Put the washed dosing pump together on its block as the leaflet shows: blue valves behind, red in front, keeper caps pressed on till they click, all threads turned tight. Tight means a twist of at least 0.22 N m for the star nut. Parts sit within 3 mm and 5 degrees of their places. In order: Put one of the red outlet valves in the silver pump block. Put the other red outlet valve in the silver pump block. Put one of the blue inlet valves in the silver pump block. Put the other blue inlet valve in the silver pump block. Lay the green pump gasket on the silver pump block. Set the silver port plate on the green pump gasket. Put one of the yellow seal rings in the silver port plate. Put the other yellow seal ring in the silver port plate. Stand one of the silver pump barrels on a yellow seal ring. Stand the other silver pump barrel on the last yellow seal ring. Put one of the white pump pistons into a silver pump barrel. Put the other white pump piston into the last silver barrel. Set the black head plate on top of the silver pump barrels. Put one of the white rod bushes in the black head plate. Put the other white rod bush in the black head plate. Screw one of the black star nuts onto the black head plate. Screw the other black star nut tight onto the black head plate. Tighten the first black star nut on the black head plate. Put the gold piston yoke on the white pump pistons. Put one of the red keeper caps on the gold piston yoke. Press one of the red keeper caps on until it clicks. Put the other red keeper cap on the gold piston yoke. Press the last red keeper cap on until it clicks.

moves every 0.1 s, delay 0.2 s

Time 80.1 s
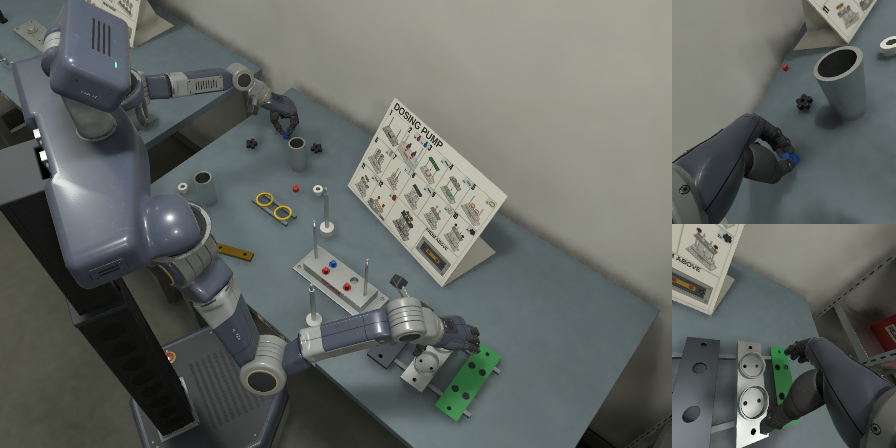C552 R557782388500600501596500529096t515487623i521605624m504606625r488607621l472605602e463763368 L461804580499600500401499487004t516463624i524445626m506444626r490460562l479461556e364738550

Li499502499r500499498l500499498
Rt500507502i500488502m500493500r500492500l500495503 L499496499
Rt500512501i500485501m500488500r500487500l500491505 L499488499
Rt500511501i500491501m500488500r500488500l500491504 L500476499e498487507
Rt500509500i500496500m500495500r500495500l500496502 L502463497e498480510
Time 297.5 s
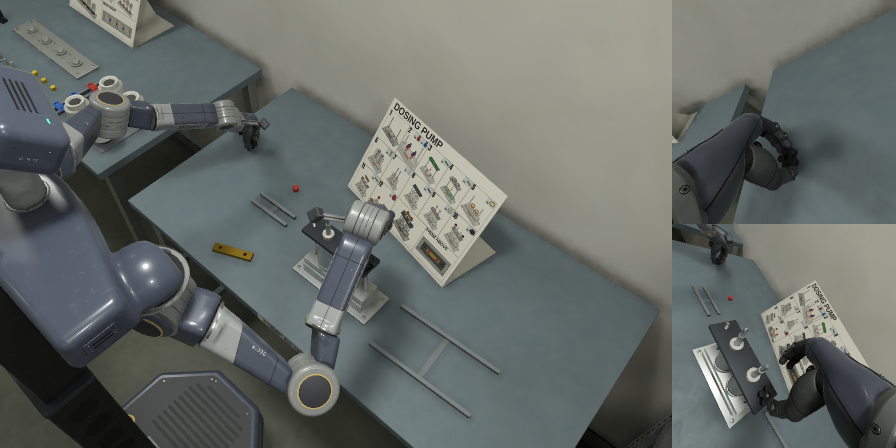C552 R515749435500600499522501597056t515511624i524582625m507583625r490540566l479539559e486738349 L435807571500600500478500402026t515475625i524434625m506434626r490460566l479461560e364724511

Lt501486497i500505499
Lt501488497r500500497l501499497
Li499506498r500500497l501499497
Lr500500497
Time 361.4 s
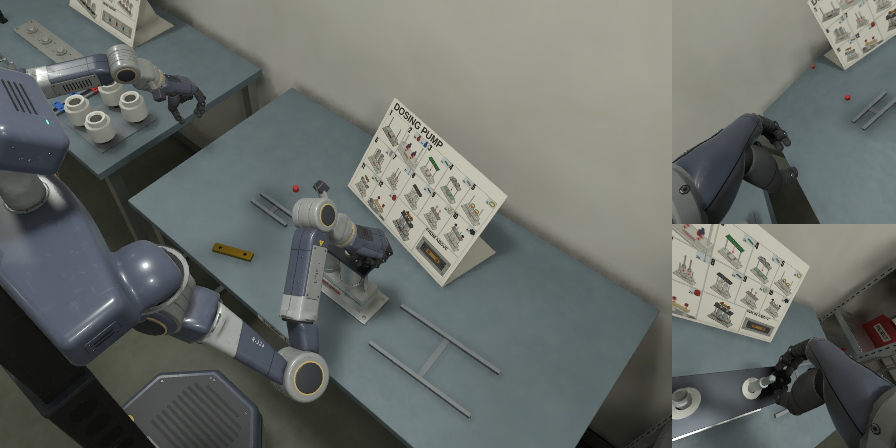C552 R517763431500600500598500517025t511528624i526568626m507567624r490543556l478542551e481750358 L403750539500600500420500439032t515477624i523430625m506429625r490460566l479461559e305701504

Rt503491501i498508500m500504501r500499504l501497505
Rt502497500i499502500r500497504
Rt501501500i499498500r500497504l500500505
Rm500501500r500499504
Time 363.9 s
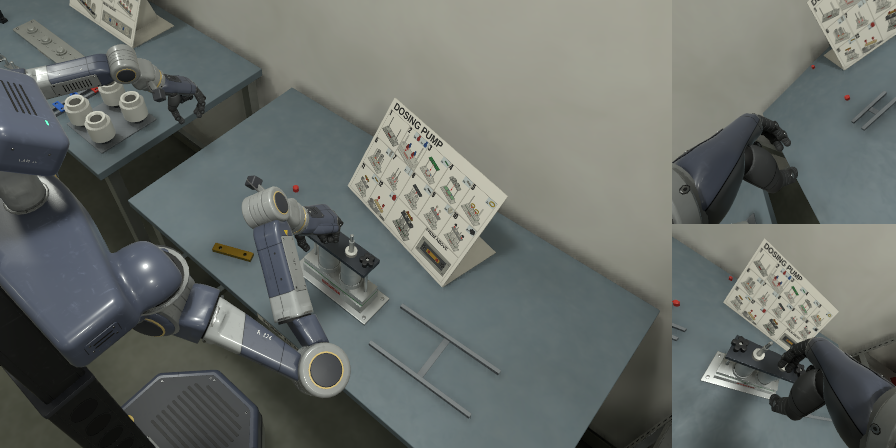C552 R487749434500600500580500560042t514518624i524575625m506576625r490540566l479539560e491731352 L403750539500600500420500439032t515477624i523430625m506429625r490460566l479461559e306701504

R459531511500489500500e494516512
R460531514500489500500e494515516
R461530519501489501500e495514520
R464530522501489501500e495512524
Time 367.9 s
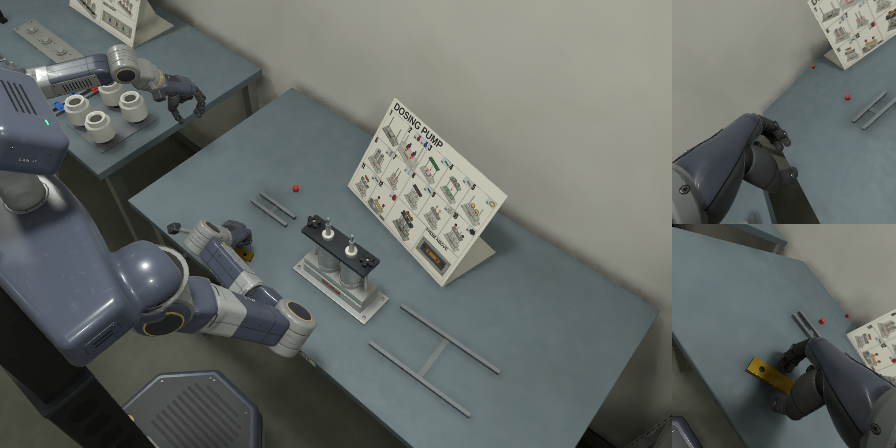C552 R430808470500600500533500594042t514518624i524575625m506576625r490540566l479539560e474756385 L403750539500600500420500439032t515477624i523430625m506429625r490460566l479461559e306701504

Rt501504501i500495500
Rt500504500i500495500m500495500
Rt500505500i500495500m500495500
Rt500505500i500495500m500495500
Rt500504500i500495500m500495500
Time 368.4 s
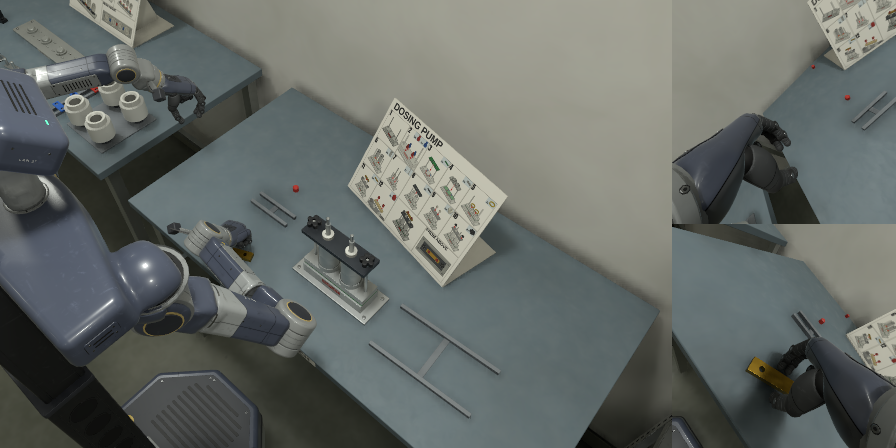C552 R430808470500600500533500594034t515522625i524571625m506571625r490540566l479539560e474756385 L403750539500600500420500439032t515477624i523430625m506429625r490460566l479461559e306701504

Rt500505500i500495500m500495500
Rt500505500i500499500m500499500
Rt500505500
Rt500504499i500497499m500497499r500500499l500500499
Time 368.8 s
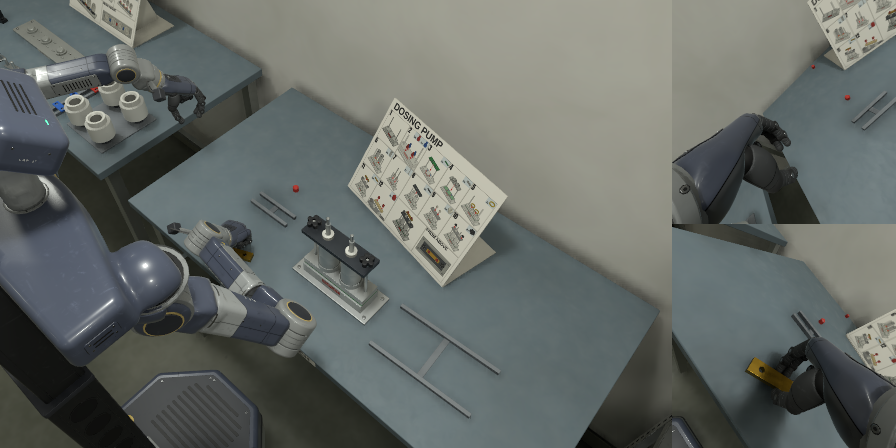C552 R430808470500600500533500594023t515527625i524565626m506565626r490540566l479539560e474756385 L403750539500600500420500439032t515477624i523430625m506429625r490460566l479461559e306701504

Rt501507498i499494499m500494498r500500498l500500498
Rt501510496i499492498m499492497r500500497l500500497
Rr500500497
Rt501512497r500500497l501501497
Rm500494498r500500497
Rr500500497l501501498
Rr500500497l500500498
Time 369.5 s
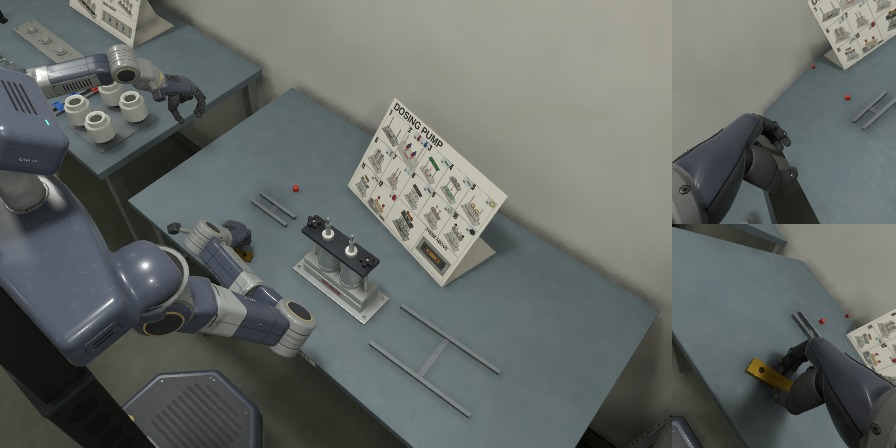C552 R430808470500600500533500594020t515528624i524563625m506563625r490540562l479539556e474756385 L403751539500600500420500439032t515477624i523430625m506429625r490460566l479461559e306701504

R500498499
R500491499r500501497l500500498
R500480499e505494506
R500466499500502500500e506491510
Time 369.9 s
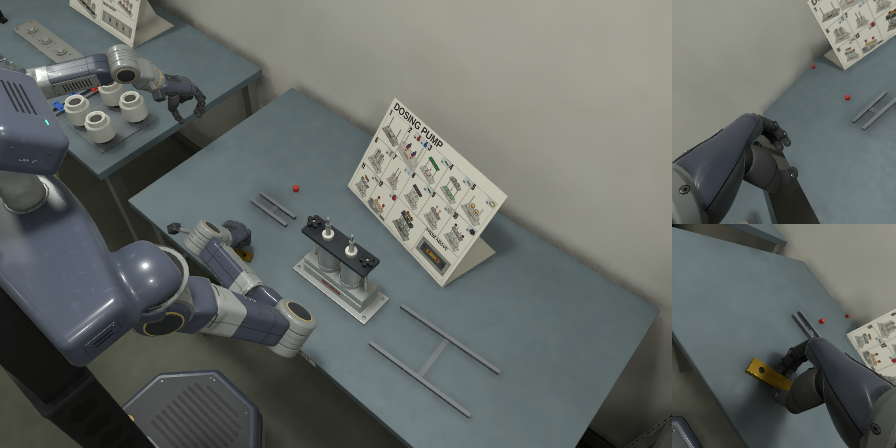C552 R430808470500600500533500594020t515529624i524563625m506563625r490540559l479540554e474756385 L403750539500600500420500439032t515477624i523430625m506429625r490460566l479461559e306701504

R501454498500504500500r499501499l500501499e505491513
R503448495500505500500e506490514
R508447491500506500500e508488512
R517450485500506500500r500502499l500501499e511487503
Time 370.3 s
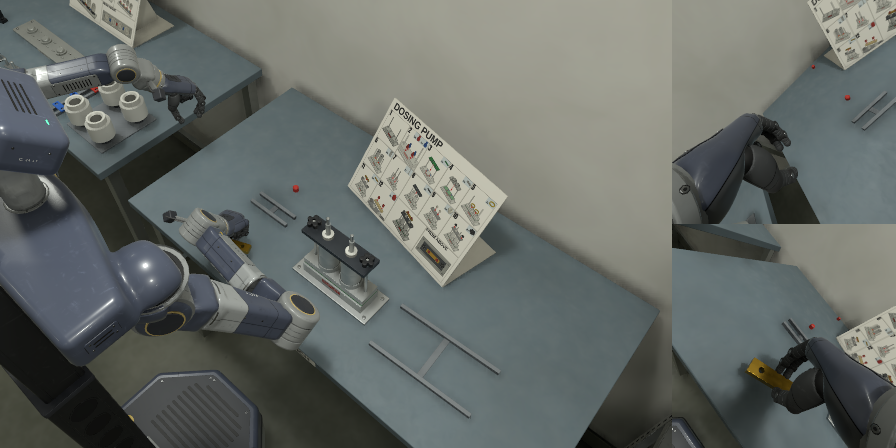C552 R430795470500600500536500593020t515529624i524563625m506563625r490541557l479540552e476753389 L403750539500600500420500439032t515477624i523430625m506429625r490460566l479461559e306701504

R525455478500506500500e513488491
R532463472500506500500e515490479
R536469468500505500500e515491469
R539473467499505500500e513492463
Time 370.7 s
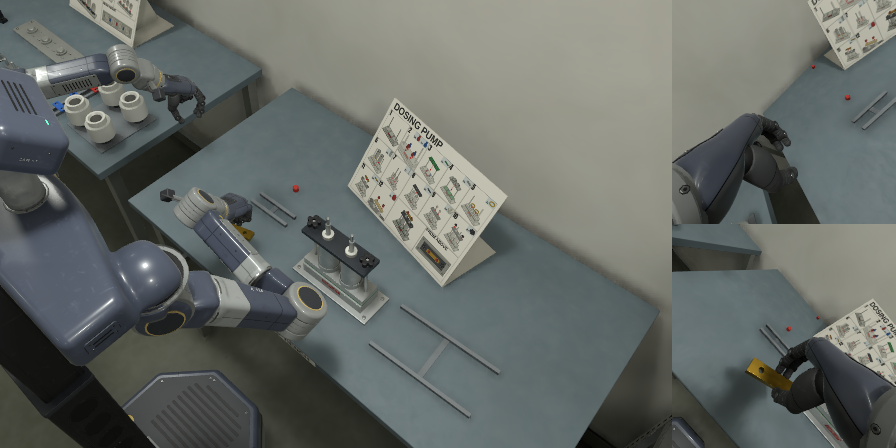C552 R437774464500600500544500590020t515529624i524563625m506563625r490543556l478542551e480748389 L403750539500600500420500439032t515477624i523430625m506429625r490460566l479461559e306701504

R540474468499506499500e511492463
R542474473500506499500e509490464
R545474478500506500500e508488467
R547474485499505500500e508488473
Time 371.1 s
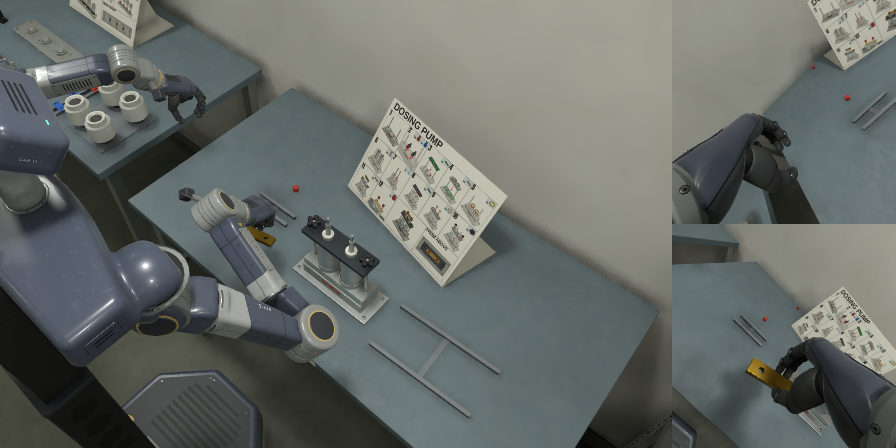C552 R453761451500600500551500586020t515529624i524563625m506563625r490543556l478542551e486745374 L403750539500600500420500439032t515477624i523430625m506429625r490460566l479461559e305701504

R549474491499505500500e508485482
R550474497500506500500e509483488
R549475500500506500500e509482493
R548477501500505499500e508483496
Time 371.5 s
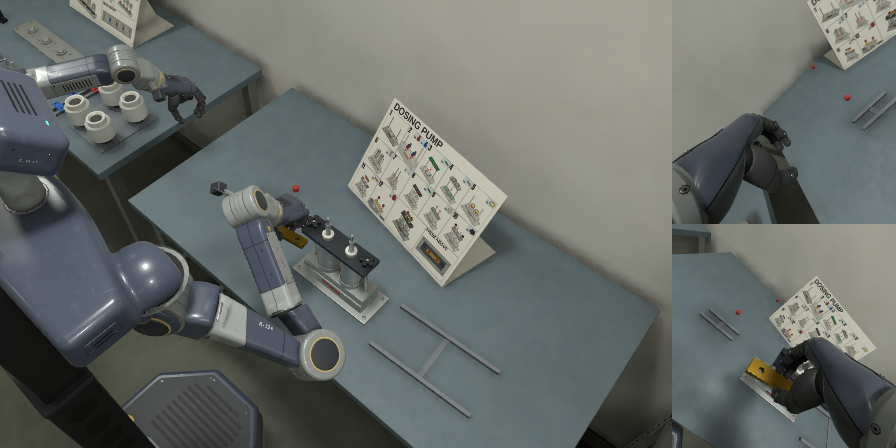C552 R473750444500600500558500582020t515529624i524563625m506563625r490543556l478542551e489740362 L403750539500600500420500439032t515477624i523430625m506429625r490460566l479461559e306701504

R546480501500504499500e507485497
R537489501500504500500e505490498
R526499500501505500500
R513508499
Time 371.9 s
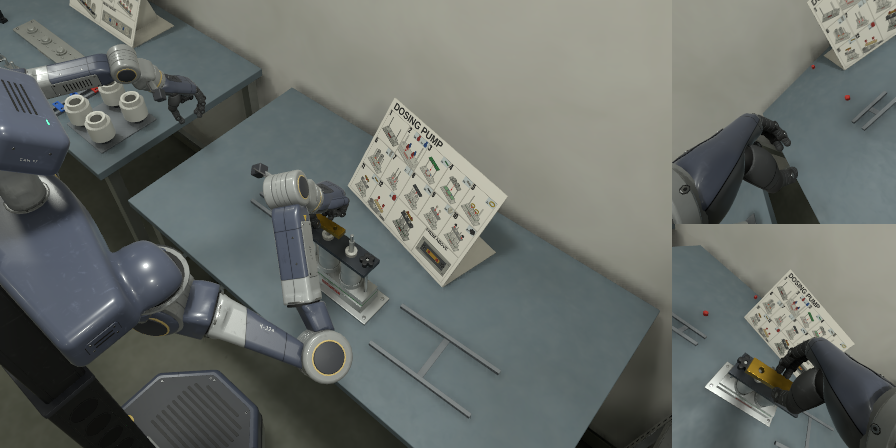C552 R495741445500600500564500577020t515529624i524563625m506563625r490543556l478542551e492732360 L403750539500600500420500439032t515477624i523430625m506429625r490460566l479461559e306701504

R503512499500502499500
R499508499
hold
hold
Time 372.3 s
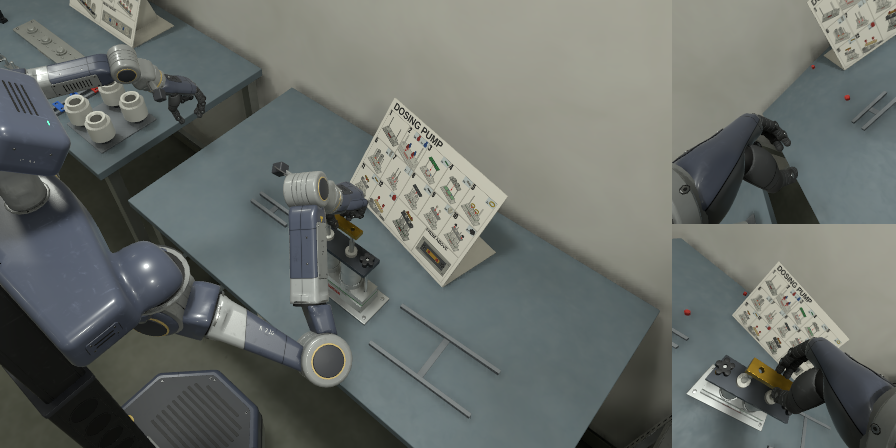C552 R502743445500600500567500574020t515529624i524563625m506563625r490543556l478542551e492733359 L403750539500600500420500439032t515477624i523430625m506429625r490460566l479461559e305701504

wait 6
R499499499
hold
hold
R499499500501499500500
R499500500503499500500
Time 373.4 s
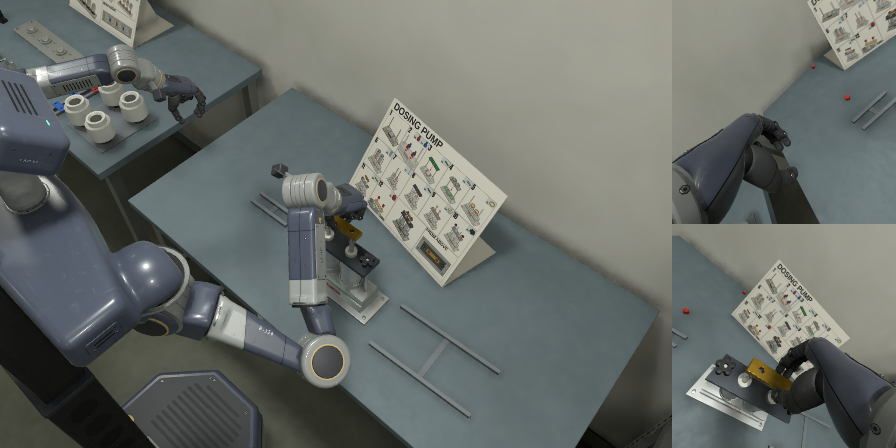C552 R502744445500600500568500574020t515529624i524563625m506563625r490543556l478542551e491734358 L403750539500600500420500439032t515477624i523430625m506429625r490460566l479461559e305701504

R499501500503499500500
R499503499
R499504499
R499504499
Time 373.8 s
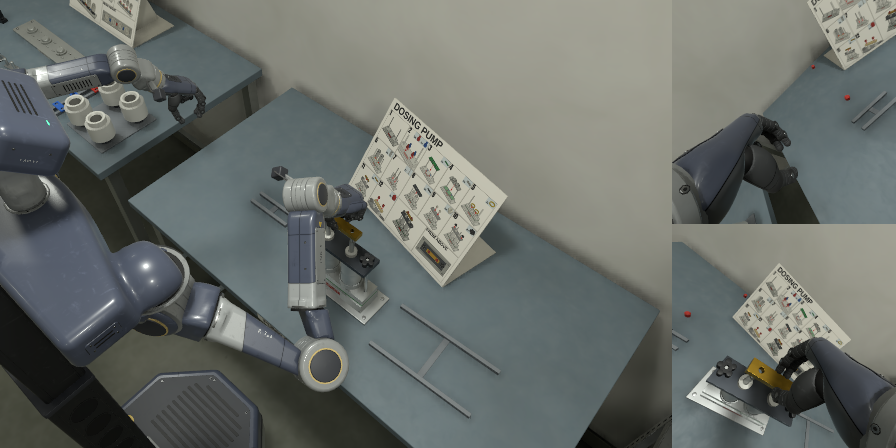C552 R502745445500600503567498575020t515529624i524563625m506563625r490543556l478542551e490736357 L403750539500600500420500439032t515477624i523430625m506429625r490460566l479461559e305701504

R499504499
R499505499
R499505499t500513496
R500504499
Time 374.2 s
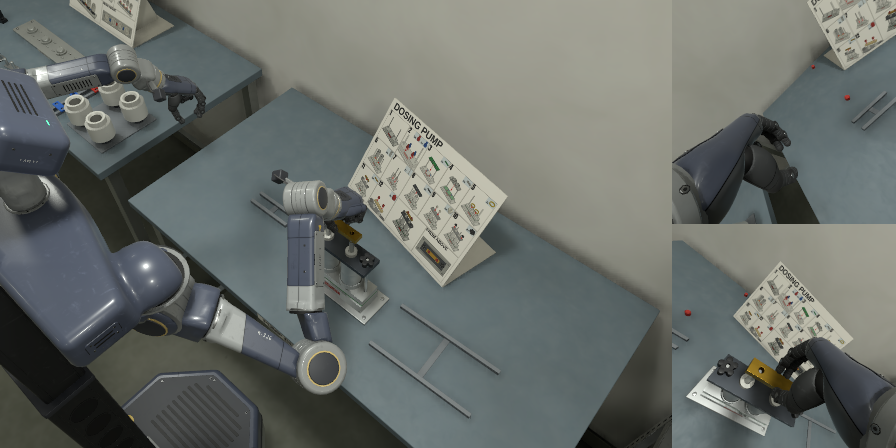C552 R502747445500600503567498575020t515529624i524563625m506563625r490543556l478542551e489737357 L403750539500600500420500439032t515477624i523430625m506429625r490460566l479461559e306701504

R500504499
R499504499
R499505499
hold
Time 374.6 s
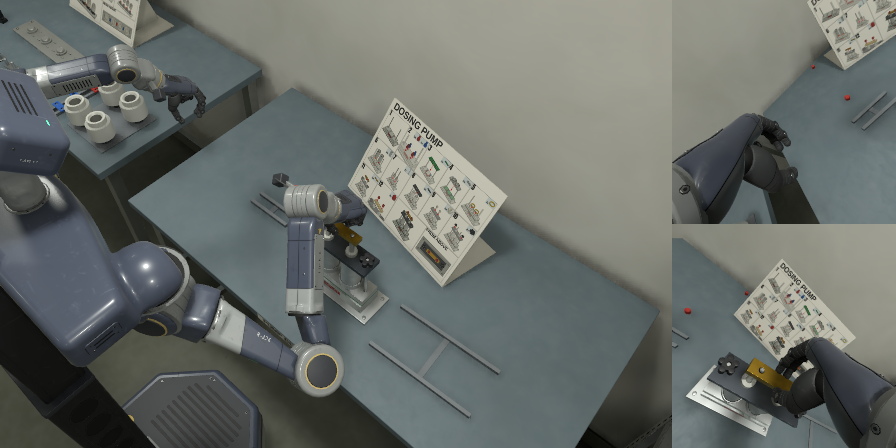C552 R502750445500600503567498575020t515529624i524563625m506563625r490543556l478542551e488739356 L403750539500600500420500439032t515477624i523430625m506429625r490460566l479461559e305701504

hold
Rt501512497m500495498
R499500499t500506499i500497499m500497499
Rt500499500i500501500m500501500
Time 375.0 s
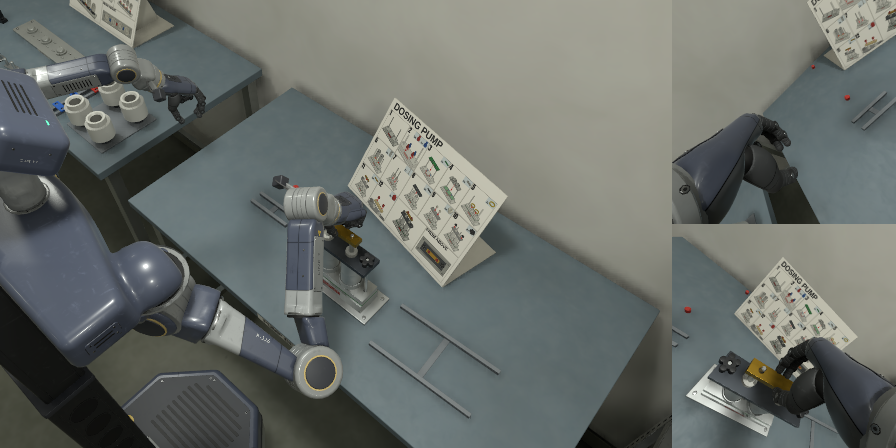C552 R502751445500600503567498575020t515529624i524563625m506563625r490543556l478542551e487740356 L403750539500600500420500439032t515477624i523430625m506429625r490460566l479461559e306701504

Rt500498500i500502500m500502500
Rt500497500i500503500m500503500
R500500499t500497500i500504500m500504500
Rt500495500i500507500m500507500r500498502l500499502
Rr500499504
